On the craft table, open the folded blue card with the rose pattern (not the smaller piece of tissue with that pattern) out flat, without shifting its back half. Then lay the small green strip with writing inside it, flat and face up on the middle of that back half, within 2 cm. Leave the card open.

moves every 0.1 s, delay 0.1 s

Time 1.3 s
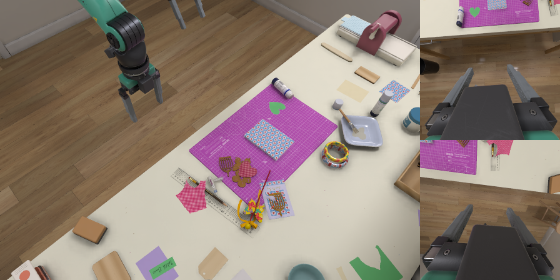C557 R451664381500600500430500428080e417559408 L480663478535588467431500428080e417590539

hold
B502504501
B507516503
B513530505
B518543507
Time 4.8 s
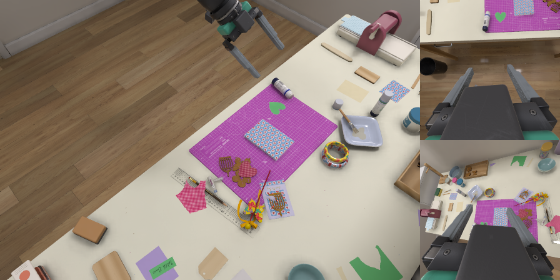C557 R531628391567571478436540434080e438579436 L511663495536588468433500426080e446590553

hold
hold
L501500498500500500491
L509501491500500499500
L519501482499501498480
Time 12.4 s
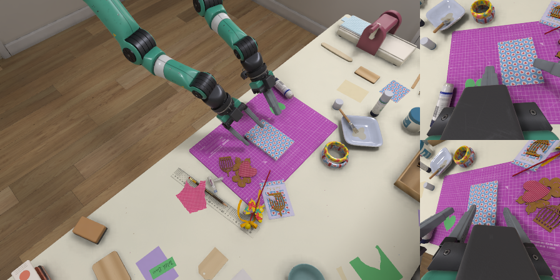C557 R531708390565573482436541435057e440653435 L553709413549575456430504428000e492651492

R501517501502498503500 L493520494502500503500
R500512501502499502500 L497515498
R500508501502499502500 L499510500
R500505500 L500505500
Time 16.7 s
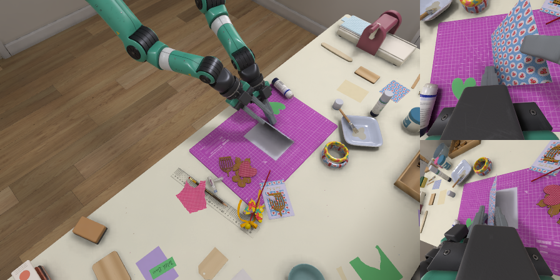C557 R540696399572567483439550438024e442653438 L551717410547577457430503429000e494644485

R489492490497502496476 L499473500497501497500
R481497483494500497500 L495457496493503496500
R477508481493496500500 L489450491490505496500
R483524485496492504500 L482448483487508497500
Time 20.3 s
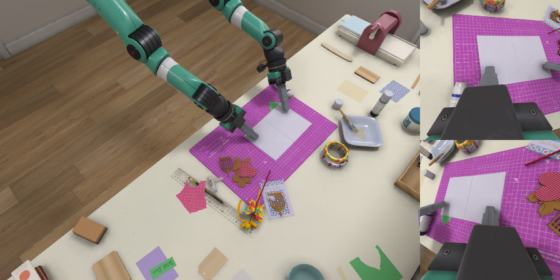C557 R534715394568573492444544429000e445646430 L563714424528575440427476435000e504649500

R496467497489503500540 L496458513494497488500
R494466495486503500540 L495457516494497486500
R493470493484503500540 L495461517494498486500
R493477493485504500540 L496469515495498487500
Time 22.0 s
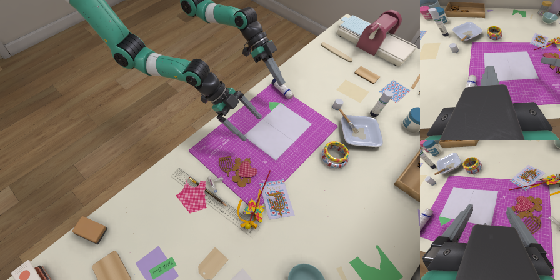C557 R527698390569566471444523420079e431658436 L555692434553557437430487429000e479664512

B489439546
B488436548
B488437548
B488440546
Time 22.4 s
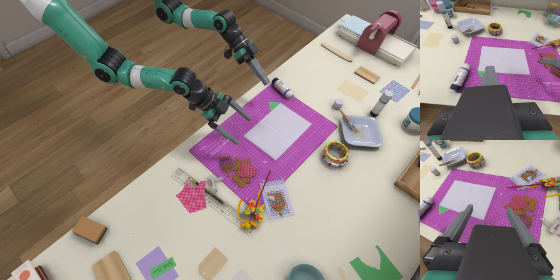C557 R520698387572566480456522413079e419658420 L542692434561557445441487421000e456664502

B490446542
B491455535
B493465527
B495477518
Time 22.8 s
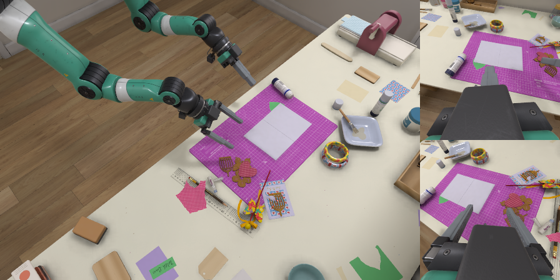C557 R515698384574566489466522409079e410658404 L531692433567557453450487414000e437664490

B498489509
hold
hold
hold
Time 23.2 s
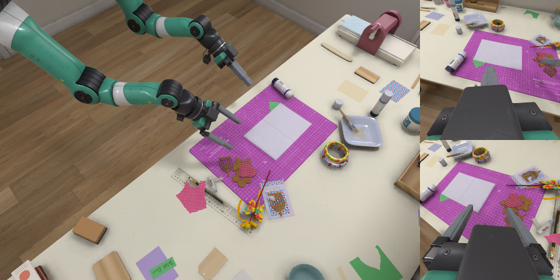C557 R514698384575566491469523408079e408658399 L529692434568557455453487413000e432664486

hold
hold
hold
R494500489499503500500
R487500476498505499500
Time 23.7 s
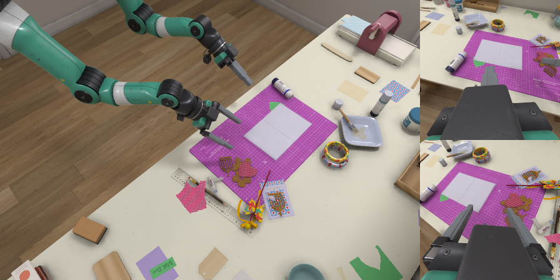C557 R514698384575566491469523408079e408658400 L529692434568557455453487413000e432664487

R479500461497509499500
R475500452496510499500
R472500448495512499500
R471500447495512499500
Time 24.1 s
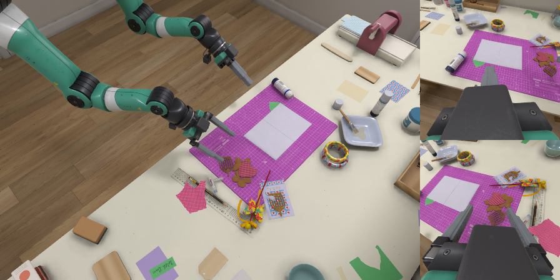C557 R507698370574565480459519411079e403661398 L529692434568557454453487413000e432664487

R471501447495512499500
R472501446496512500500
R472501446496512501500
R472500446496512501500
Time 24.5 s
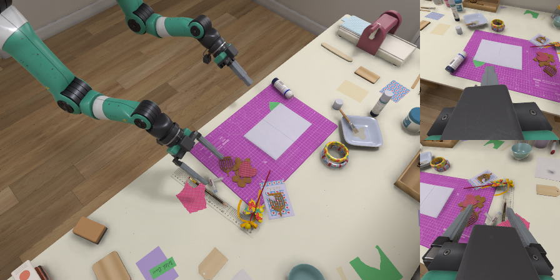C557 R496698350570563466447515417079e397663395 L529692434568557454453487413000e432664487

R471501447496512502500
R471502447497512503500
R471503447498512504500
R472503447498512504500
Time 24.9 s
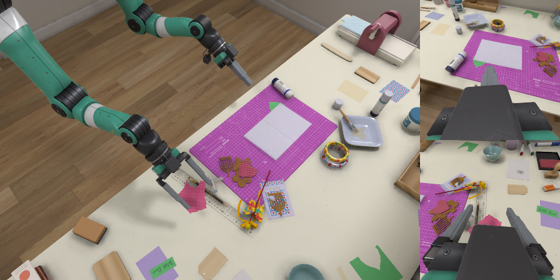C557 R485698331563563454435510425079e395663391 L529692434568557454453487413000e432664487

R472503447498512504500
R472504447499512505500
R471505447500512505500
R471507447502511506500
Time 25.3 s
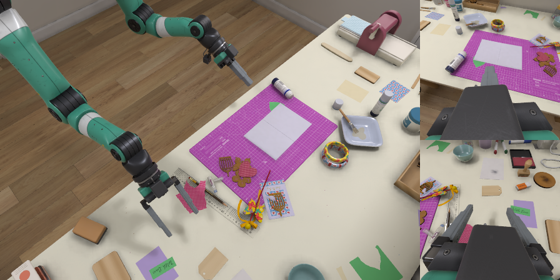C557 R475700311552565445424506435079e396661384 L529692434568557454453487413000e432664487

R473509449503511507500
R475512453504510507500
R481514464503508506500
R487516477502505504500
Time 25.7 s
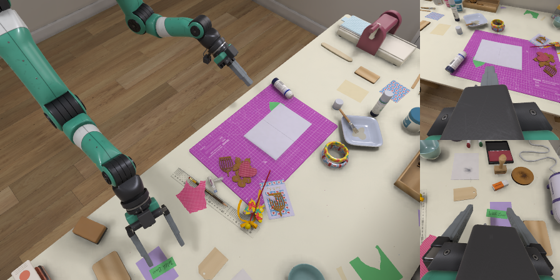C557 R465704293539571441416501446079e399655374 L529692434568557454453487413000e432664487

R493511489501503502500
hold
hold
hold
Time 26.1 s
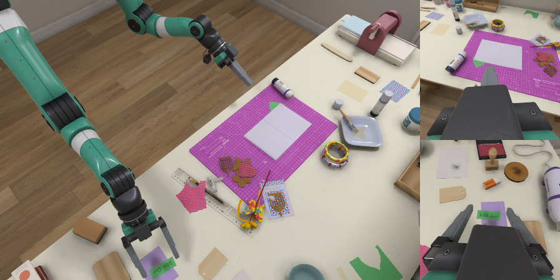C557 R463707288535573441414500449079e401651369 L529692434568557455453487413000e432664487

hold
hold
R501500500
R502500501
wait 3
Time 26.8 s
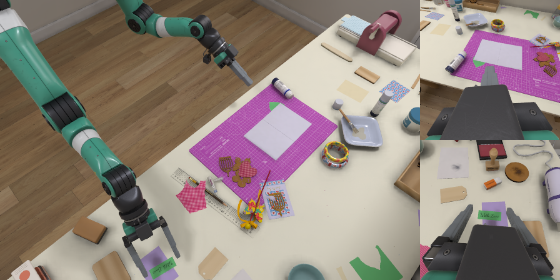C557 R463707289535573441414500449079e401651369 L529692434568557455453487413000e432664487

R500510499502500501500
R500520499503500502500
R500524500504501502500
R500522500503501502500
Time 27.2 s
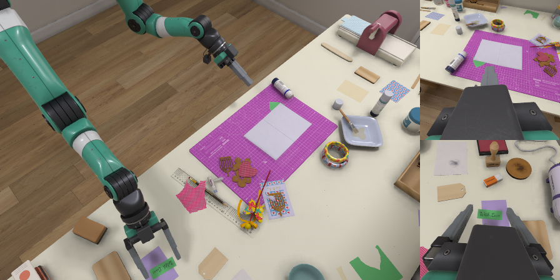C557 R463712288534575443414500449079e403649368 L529692434568557455453487413000e432664487

R500516501
R500511501
hold
hold
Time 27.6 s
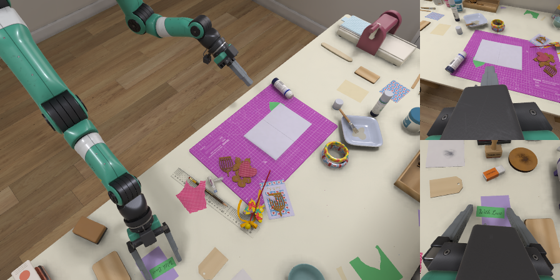C557 R463717289532576444413500450079e406644364 L529692434568557455453487413000e432664487

hold
hold
R500501500501500500497
R500501500501500500496
hold
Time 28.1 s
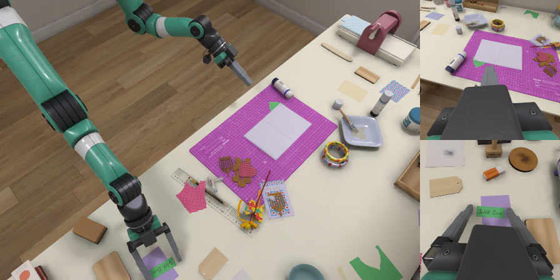C557 R464717289532576444413500450079e406644364 L529692434568557455453487413000e432664487

hold
R500501501500500500497
hold
R500501501500500500497
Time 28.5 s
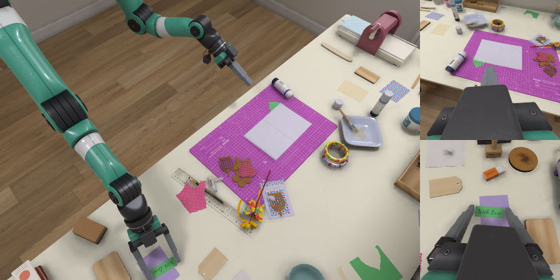C557 R464717288532577444413499450073e407643364 L529692434568557455453487413000e432664487

hold
R499501500501500500497
hold
hold
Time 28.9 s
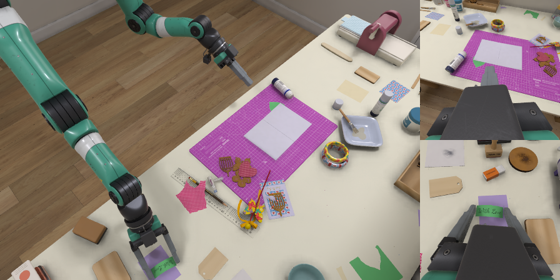C557 R463717288532577444413499450067e407643364 L529692434568557455453487413000e432664487

hold
R500498501
R500495501
R500488500
R500482500
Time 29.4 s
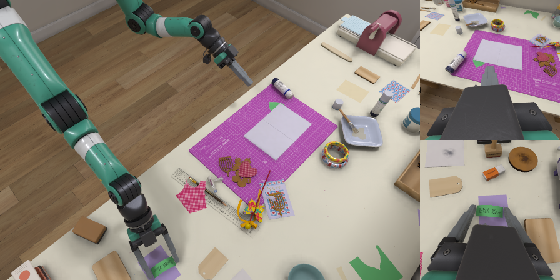C557 R463717289532577445413500450067e406644364 L529692434568557455453487413000e432664487

R500477499
R500477500
R500480500
R500484500
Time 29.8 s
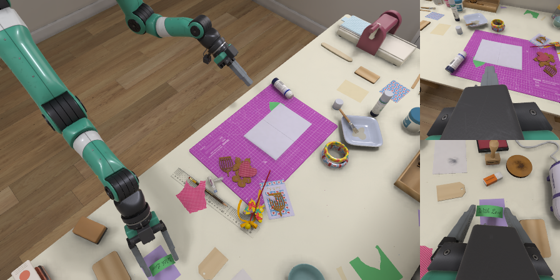C557 R463709289532577445413500450067e404648367 L529692434568557455453487413000e432664486

R500491500
hold
hold
hold
